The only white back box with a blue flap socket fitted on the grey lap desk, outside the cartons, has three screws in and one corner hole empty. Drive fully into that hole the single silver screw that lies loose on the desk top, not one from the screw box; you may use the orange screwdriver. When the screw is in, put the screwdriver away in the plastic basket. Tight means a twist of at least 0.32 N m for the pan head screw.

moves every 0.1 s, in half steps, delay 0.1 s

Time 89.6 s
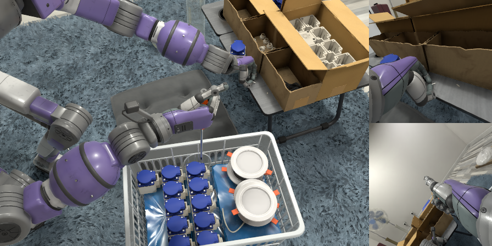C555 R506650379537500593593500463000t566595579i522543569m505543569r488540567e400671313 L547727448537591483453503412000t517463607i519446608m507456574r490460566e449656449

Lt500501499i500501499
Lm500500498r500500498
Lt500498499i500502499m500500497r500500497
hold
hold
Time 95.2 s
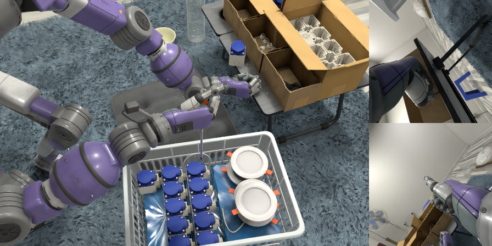C555 R506650379537500593593500463000t566595579i522543569m505543569r488540567e400670313 L550721449571503570430503571000t517464607i519447608m507456571r490459562e456658437

hold
hold
hold
L500502502
hold
hold
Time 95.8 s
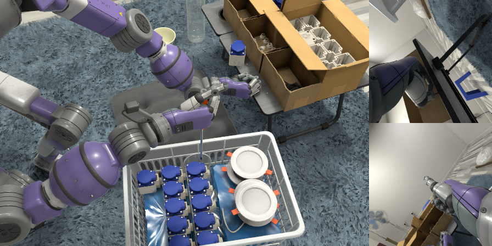C555 R506650379537500593593500463000t566595579i522543569m505543569r488540567e400670313 L550722449571502570430503571000t517464607i519447608m507456571r490459562e456659436

hold
L498500498
hold
L498500500
L498500500
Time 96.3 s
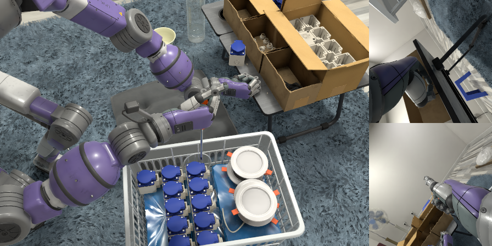C555 R506650379537500593593500463000t566595579i522543569m505543569r488540567e400670313 L550722449571502570430503571000t517464607i519447608m507456571r490459562e455659437

hold
hold
Lt500498499i500502499
Lt500499500i500501500
Lt500501500i500499500
